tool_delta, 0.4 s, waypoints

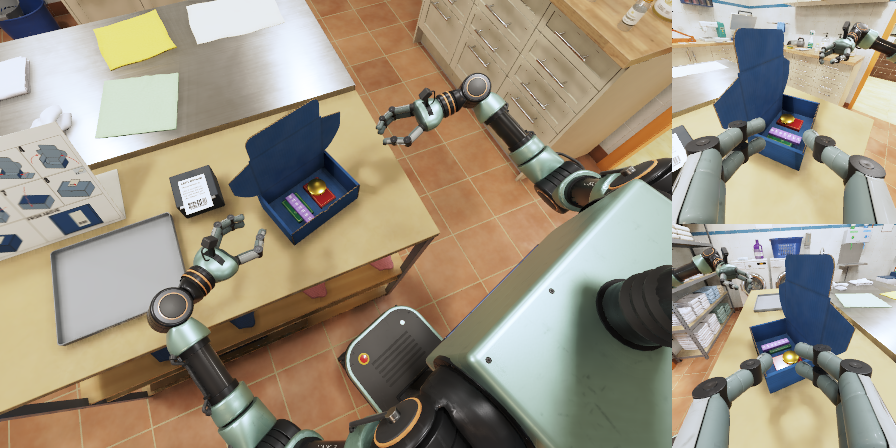R 141 679 561, -89 34 -29, -31 0 95, 24, tips 0 -21 145, 12 20 147, -12 20 146. L -183 682 292, 44 34 83, 89 0 -46, 40, tips 0 29 145, 12 -28 146, -12 -28 147. Base. Camera 1780, 2 91 41, 100 -2 0

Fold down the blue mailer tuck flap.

R503509506501501499501t500500500i500500500m500500500 L507491505499501501499t500498500i500502500m500502500 B500500500
